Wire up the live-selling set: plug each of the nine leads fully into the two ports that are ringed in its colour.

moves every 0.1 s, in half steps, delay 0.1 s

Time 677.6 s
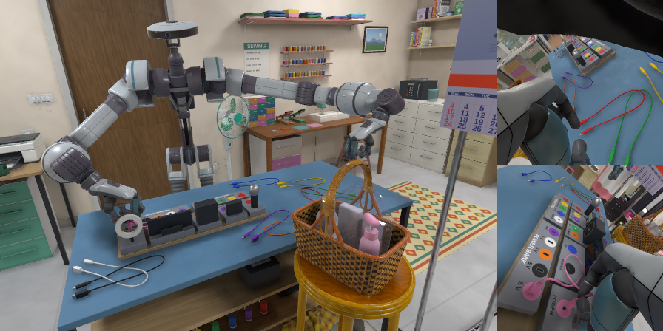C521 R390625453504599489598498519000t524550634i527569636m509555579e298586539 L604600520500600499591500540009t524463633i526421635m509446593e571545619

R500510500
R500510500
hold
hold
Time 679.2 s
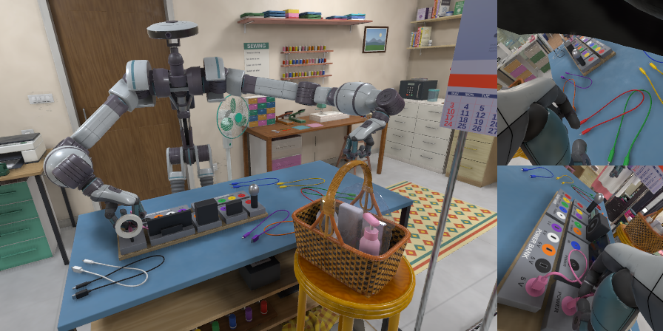C521 R390630453504599489598498519000t523548633i527569635m509555579e299588540 L605600521500600499591500540009t524463633i526421635m509446593e571545619

R497498500
hold
hold
R499500501
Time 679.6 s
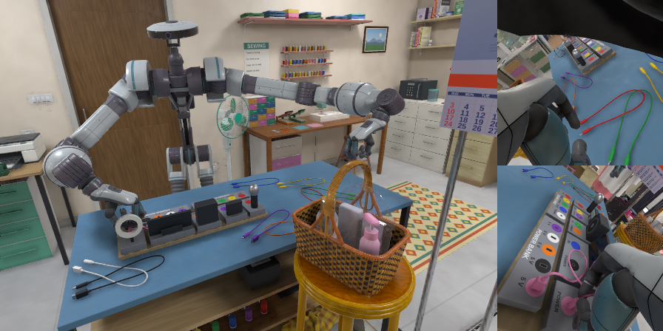C521 R390629453504599489598498519000t523549634i527569636m509555579e298588540 L605600520500600499591500540009t524463633i526421635m509446593e571545619

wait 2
R500498500
Rt501505497i501495497m500501499
R500496500i501495498
Rt501504498i501496498m500500501
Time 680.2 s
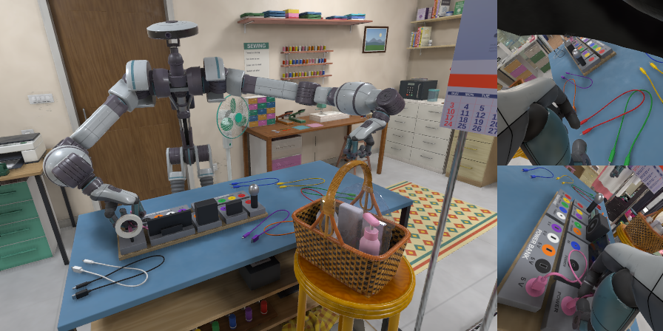C521 R390629453504599489598498519000t523549634i527569636m509556579e298588540 L605600520500600499591500540009t524463633i526421635m509446593e571545619

Rm500499502
Rm500499503
hold
Rm500500502
hold
R499498501
hold
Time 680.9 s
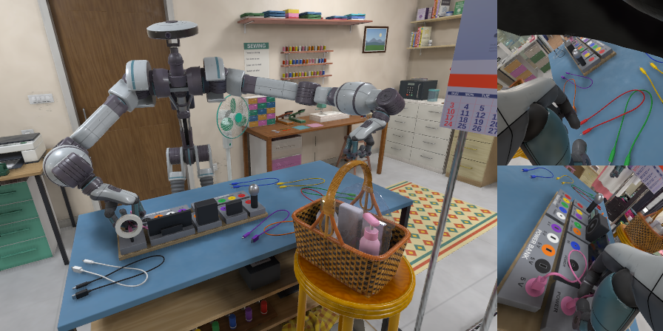C521 R390629453504599489598498519000t523549634i527569636m509555582e298588540 L605600520500600499591500540009t524463633i526421635m509446593e571545619

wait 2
Le497514497
Le494524494
Le493530493
Le493528493
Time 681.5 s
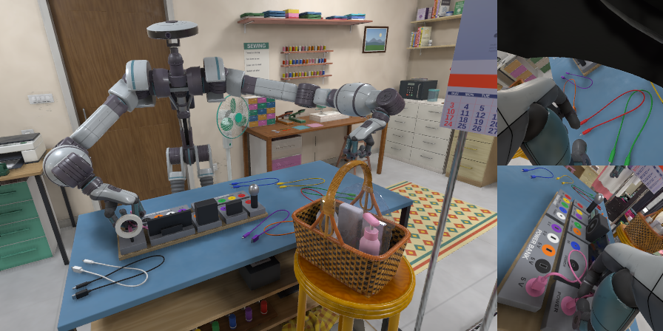C521 R390629453504599489598498519000t523549634i527569636m509555582e298588540 L604600520500600499592501540009t524463633i526421635m509446593e571547618

Le492528491
Le492526491
hold
hold
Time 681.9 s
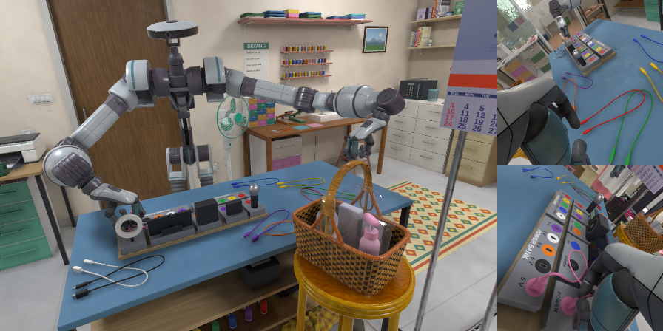C521 R390629453504599489598498519000t523549634i528569636m509555582e298588540 L605600520500600499591501540009t524463633i526421635m509446593e569552617

L500500500
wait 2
Rt501502498i500497498m500500501
Rt501497499i500502499m500499505
Rt501490500i499508499m500500507
Rt501490499i499510499m500500504
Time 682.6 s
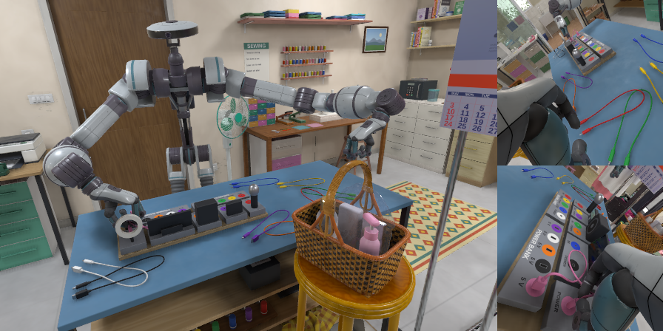C521 R390629453504599489598498519000t523548634i527569636m509555584e298588540 L605600520500600499592500540009t524463633i526421635m509446593e569553617

Rt500492499i499508500m500500506
R500500500
Rt500498500
hold
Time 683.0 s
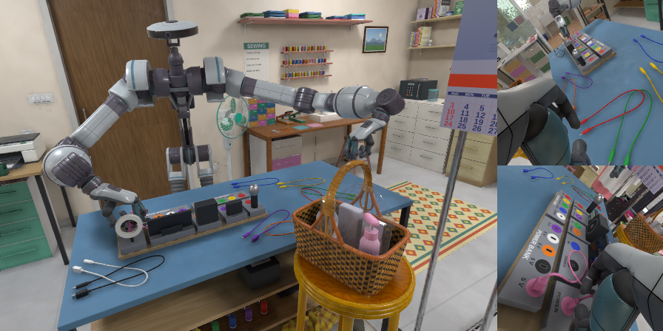C521 R390629453504599489598498519008t524538633i526579635m509554592e298588540 L605600520500600499592500540009t524463633i526421635m509446593e569553617

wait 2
R500490500 L501500501
R500472500 L503498506
R507448504 L507496513500498500500
R521426513 L513492518500496500500
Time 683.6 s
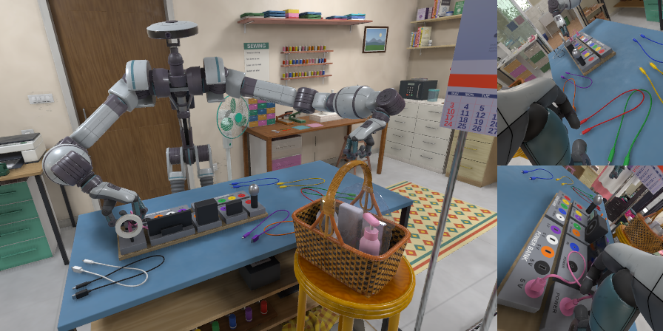C521 R390626453504599489598498519009t524537633i526579635m509554593e298587539 L605600521500600499592500540009t524463633i526421635m509446593e569553617

R547420527503508503500e503476480 L516492524500494500500
R579430543510522504500 L517490525500494500500
R602448554517538506500 L517492528500494500500
R612458558521548507500 L518490527500494500500
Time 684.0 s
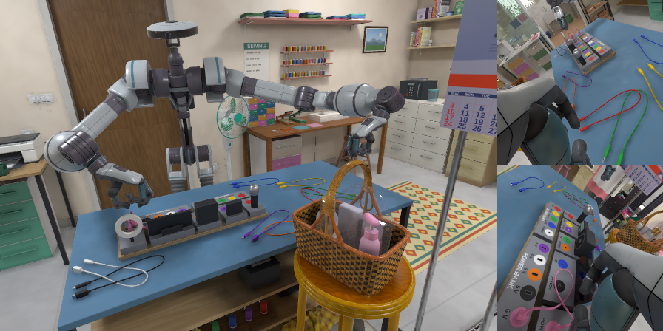C521 R398612458501600491599500512009t524537633i526579635m509554593e299583536 L607598525500600500590500544009t524463633i526421635m509446593e570552622

R610464560523552506500 L520490528500494500500
R612466561524554504500 L518490527501494501500
R609468561525554500500 L517490525500492500500
R609464558525554497500 L517490525500492500500
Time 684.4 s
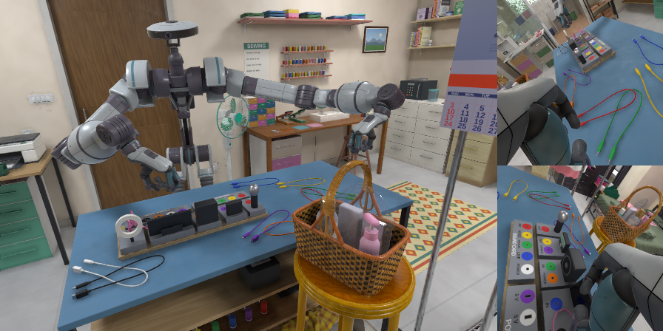C521 R421604471497600507597505477009t524537633i526579635m509554593e309584532 L611596531500600500588500547009t524463633i526421635m509446593e572550627

R607466560524554496500 L517490528500494500500
R609466561524556496500 L517490528500494500500
R607468562524556493500 L517490528500494500500
R606466561523556489500 L518490527500494500500
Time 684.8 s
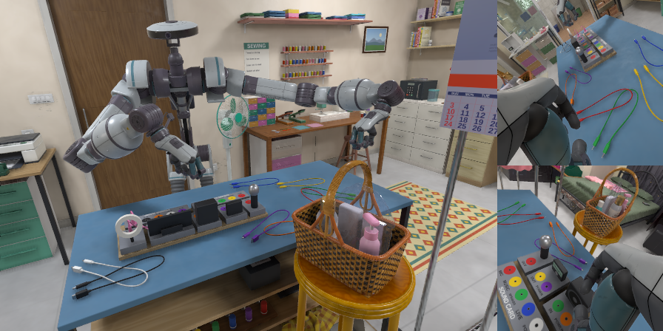C521 R443597484505597524582510443009t524537633i526579635m509554593e323588528 L614594536500600500586500552009t524463633i526421635m509446593e573548632

R605468562521554487500 L520488528500494500500
R605468562520554486500 L517490528500494500500
R605468565518554484500 L517490528500494500500
R605466565516556482500e585520509 L518490527500492500500
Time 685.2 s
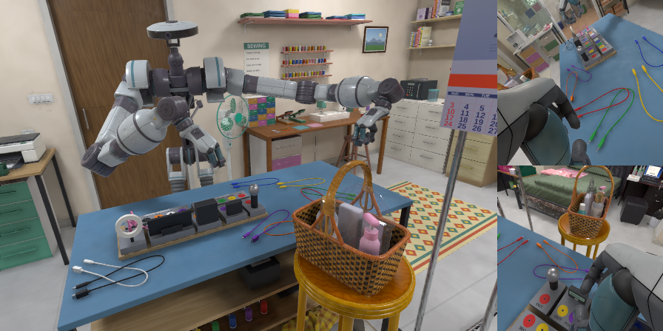C521 R466590497525591533556515418009t524537633i526579635m509554593e340593529 L618592542500600500583500555009t524463633i526421635m509446593e574545638

R606468567513556482500e574494494 L518490527
R605470568511554480500e569480487 L518488527500494500500
R596470562511550480500e582492500 L516490524500494500500
R585476557510546482500e579494503 L514492523500494500500
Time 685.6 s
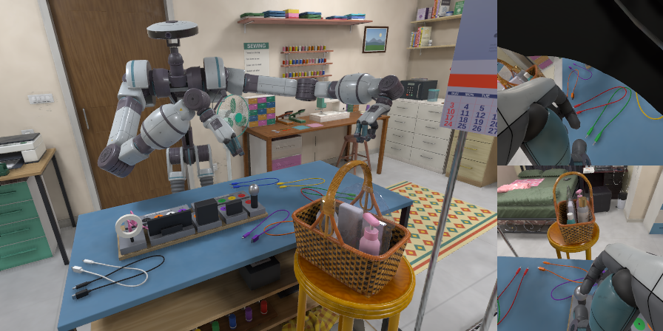C521 R488583510548583528524518405009t524537633i526579635m509554593e356594529 L622590547500600500581500559009t524463633i526421635m509446593e575542642

R569480544506536486500e562486497 L511494517500496500500
R547486530501524490500e544486496 L507496513
R524492516501514493500e528498503 L503498506
R508498506
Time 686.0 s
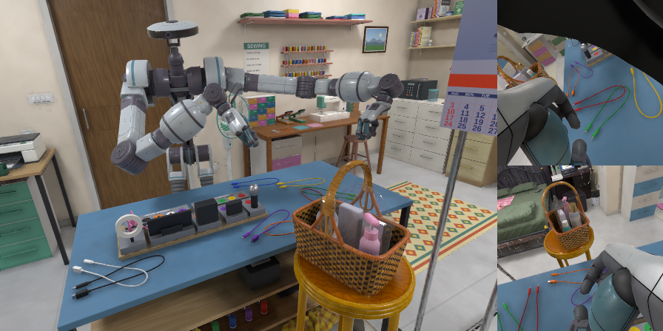C521 R503578519563576517501521402009t524537633i526579635m509554593e370592529 L624588551500600500579500561009t524463633i526421635m509446593e575539645

L500498500500498500500
hold
hold
hold
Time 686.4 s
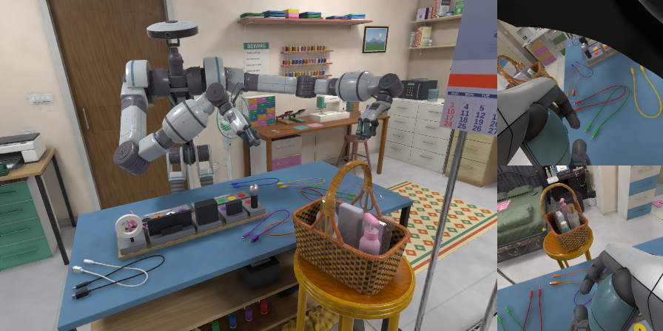C521 R504577520565575516498522402009t524537633i526579635m509554593e371592529 L624588551500600500578500562009t524463633i526421635m509446593e575539646

hold
R499502499
R499504499
hold
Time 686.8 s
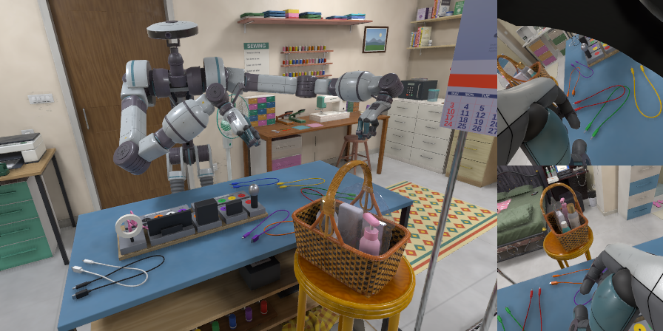C521 R504578520565575516499522402009t524537633i526579635m509554593e371593529 L624588551500600500578500562009t524463633i526421635m509446593e575539646

hold
hold
B499502496
B497508483
B494517464
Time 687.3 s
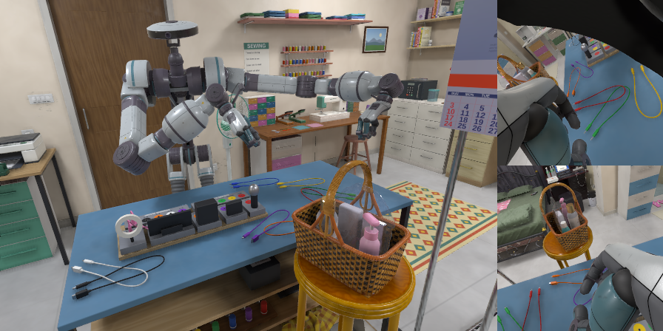C521 R503578520565575515498522402009t524537633i526579635m509554593e371593530 L624588550500600500579500561009t524463633i526421635m509446593e575539646

B491526448
B489531439
B489531438
R503500500 B491528444
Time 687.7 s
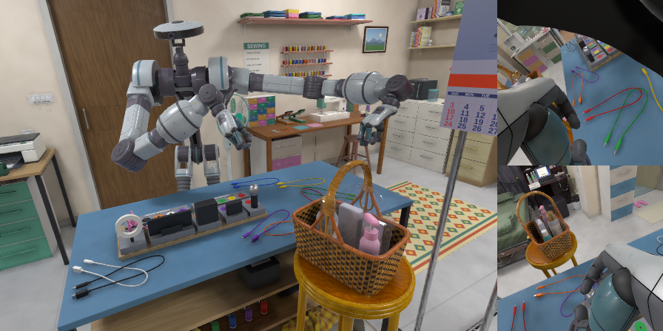C521 R493578510566575504482522404009t524537633i526579635m509554593e363593543 L616589520500600500588500547009t524463633i526421635m509446593e584539622

B493521457
B496512474
hold
hold
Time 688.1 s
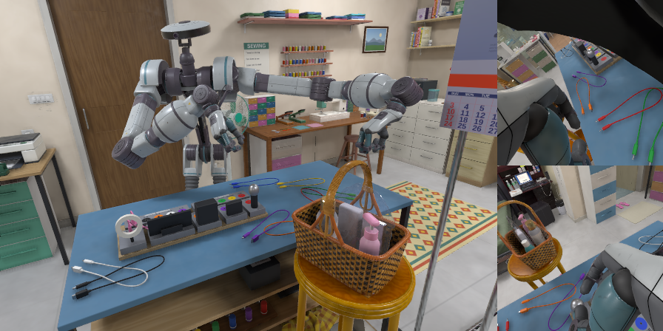C521 R486578506566575499473522406009t524537633i526579635m509554593e360593549 L610589505500600500592500539009t524463633i526421635m509446593e587539610

hold
hold
hold
hold
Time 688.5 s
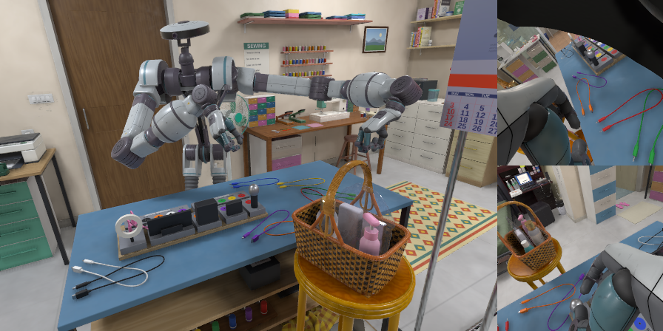C521 R486578506566575499474522406009t524537633i526579635m509554593e359593549 L610588506500600500592500540009t524463633i526421635m509446593e587539610

L493516499499500501500
L483534497499500504500
L470560493499500507500
R501500501 L462580487496500510500
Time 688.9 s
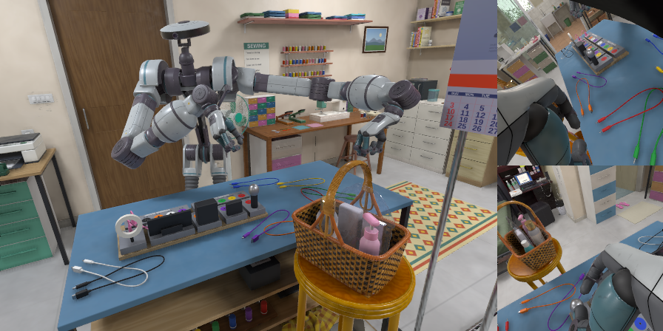C521 R486578506566575499474522406009t524537633i526579635m509554593e360593549 L608593505498600499592502540009t524463633i526421635m509446593e587539610

L455600486494500511500
R504500501 L451610484493500513500
L446614486494500514500
L451614487494500514500e484556490
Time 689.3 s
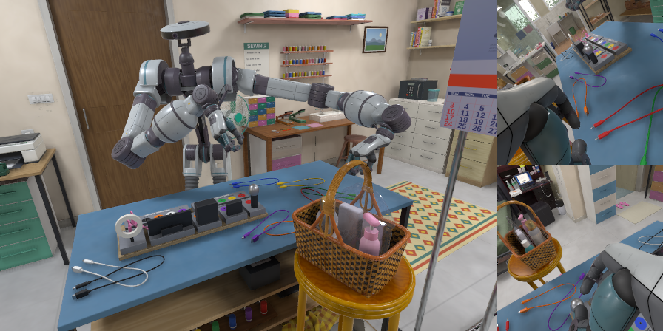C521 R486578506566575499474522406009t524537633i526579635m509554593e360593549 L596616501489599496591512539009t524463633i526421635m509446593e585550610

R500500500 L462604490
L475590491
R503498500500498500500 L486562494
R501500501 L494542500
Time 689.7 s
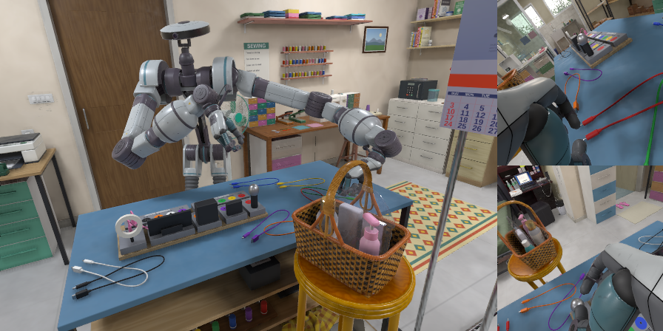C521 R486578506566575499474522406009t524537633i526579635m509554593e360593549 L590633500485599494591516539009t524463633i526421635m509446593e582558607

L500518500
L501506501
hold
hold
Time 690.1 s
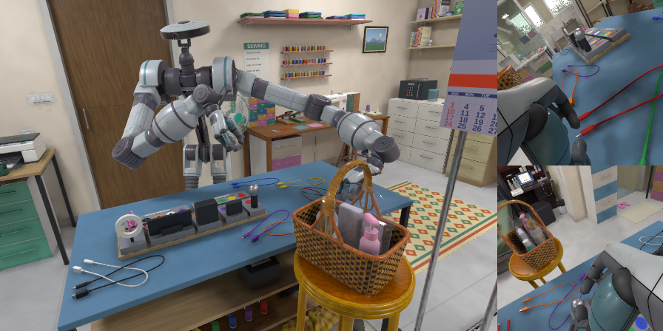C521 R487578506566575499474522406009t524537633i526579635m509554593e360593549 L590637500485599494591516539009t524463633i526421635m509446593e581561606

hold
L494504497
L489508494
L480514491500500497500
L476516487501502496500
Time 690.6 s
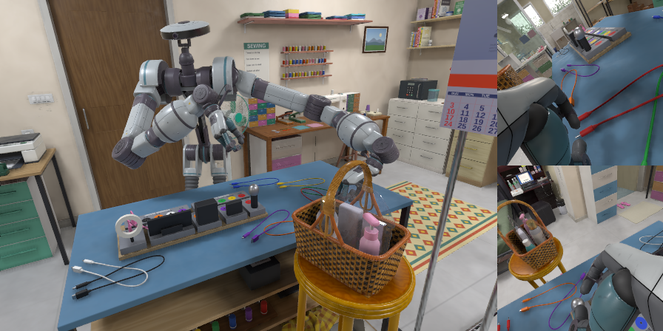C521 R487578506566575499474522406009t524537633i526579635m509554593e360593549 L589638499486599494591515539009t524463633i526421635m509446593e581561606

L473518487
L476518487501500499500
L482514490500500497500
L487508493
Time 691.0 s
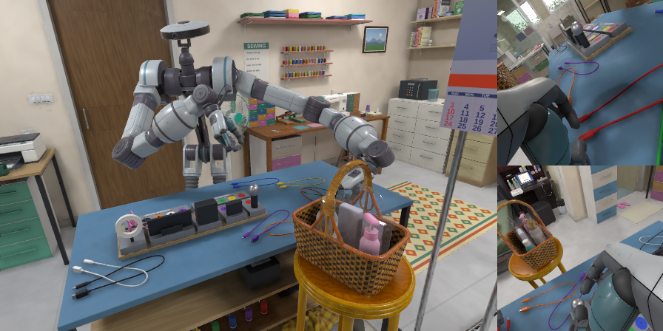C521 R487578506566575499474522406009t524537633i526579635m509554593e360593549 L584641496488599495591513539009t524463633i526421635m509446593e580563605

L494504497
hold
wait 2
L501502499
L501506499
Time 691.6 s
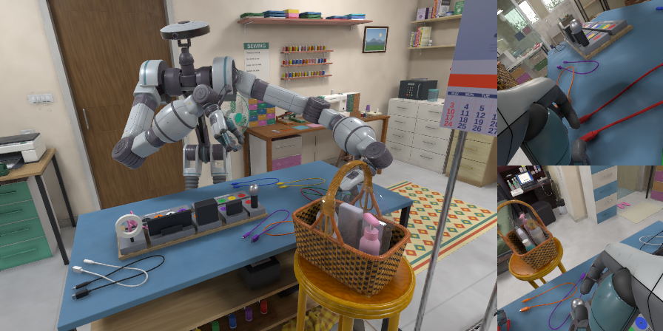C521 R487578506566575499474522406009t524537633i526579635m509554593e360593549 L583642496489599495591512538009t524463633i526421635m509446593e579564605

L500510500
L500510500
L500510500
L500510500
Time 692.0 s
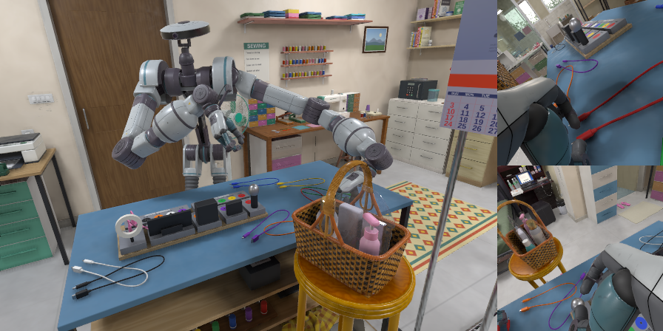C521 R487578506566575499474522406009t524537633i526579635m509554593e360593549 L583644496489599495592512538009t524463633i526421635m509446593e579565604

L500512500
L500512500
L500500500
hold
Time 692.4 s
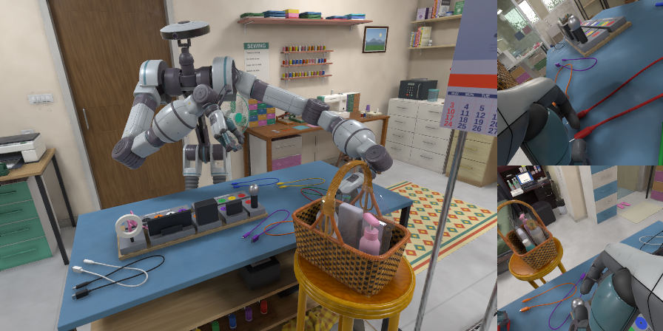C521 R487578507566575499474522406009t524537633i526579635m509554593e360593549 L583645496489599495591513538009t524462633i526421635m509446593e578566604

hold
hold
hold
hold
